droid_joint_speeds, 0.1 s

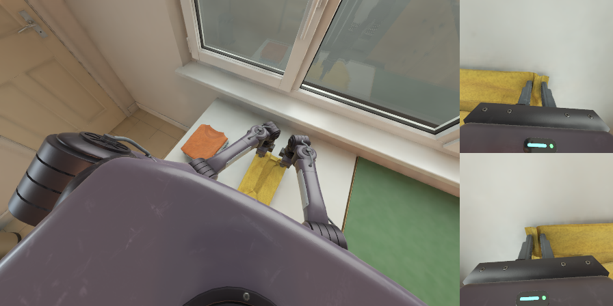R joints 24 -7 -19 56 -7 -80 -62, 537 -50 17, 1 0 -100, -100 1 -1, 16. L joints 22 -5 -17 59 -13 -81 -60, 535 74 16, 1 0 -100, 100 -1 1, 19. Torso joints 830. Base. Camera 110 32 762, 41 23 -88, 49 -87 0

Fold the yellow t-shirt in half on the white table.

[0.03, -0.01, -0.01, -0.08, 0.01, 0.07, 0.00, 0.88, 0.01, 0.00, 0.00, -0.02, 0.00, 0.01, 0.00, 0.86, 0.000, 0.000, 0.000, 0.00]
